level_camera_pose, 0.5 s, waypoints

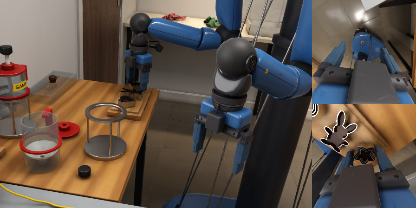R -34 460 1136, 0 100 0, -71 0 70, 63. L 167 397 603, 0 100 0, -73 0 69, 94. Base. Camera 507, 3 42 90, 100 -8 0
R491615534500600500429500570063 L542599401500600500427500569094 B500500500

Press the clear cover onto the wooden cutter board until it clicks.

R489608534500600500433500574050
